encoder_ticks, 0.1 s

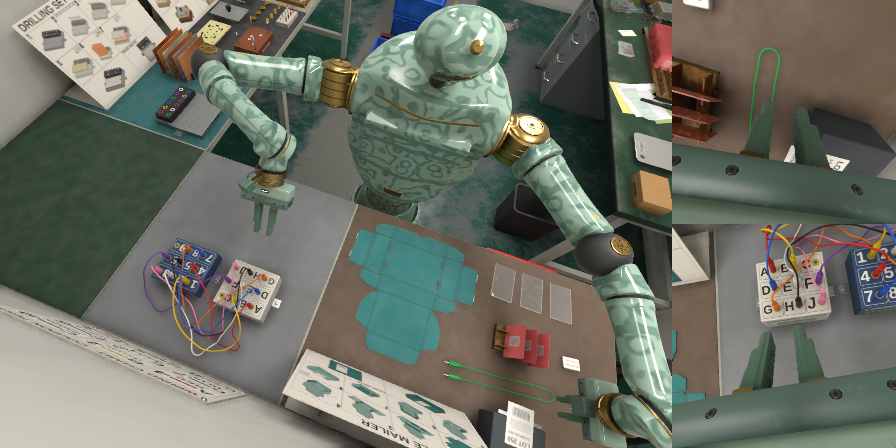R joints 124 70 -107 135 -138 83 -139, 497 -271 191, 61 5 -79, 8 -100 0, 21. L joints 101 44 -90 34 -124 109 51, 611 519 103, 0 -1 -100, 99 11 0, 21. Torso joints 257. Base. Camera 758 -29 875, -44 -11 -89, -35 93 6
3463,2845,834,3580,473,2994,470,21,3196,2552,1020,2432,635,3286,2623,21,257,0,0,2048

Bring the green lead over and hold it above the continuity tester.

3464,2845,834,3581,473,2994,470,21,3159,2552,1038,2429,650,3245,2644,21,257,0,0,2048
